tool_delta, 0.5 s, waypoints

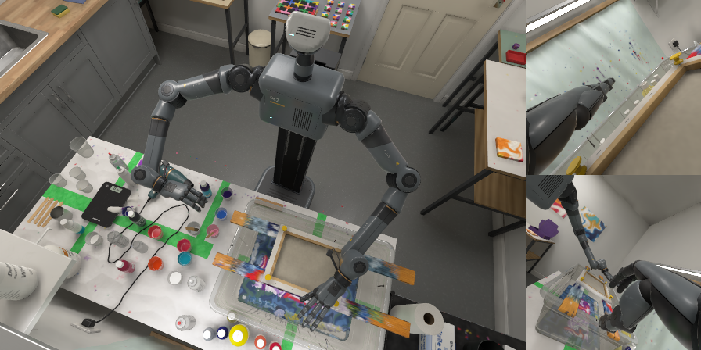R -239 999 398, 58 77 -26, 70 -63 -33, 55, tips 17 11 124, 27 82 125, 6 83 125, -16 82 121. L 201 1122 48, -32 88 -34, 60 47 65, 29, tips 60 -103 74, 33 -143 97, 6 -153 101, -22 -144 97. Base. Camera 1365, 1 89 46, 100 -1 0

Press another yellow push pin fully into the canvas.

R500500501t500499500i500500500m500500500 L565472512500474453499t497499500i500500500r500500499
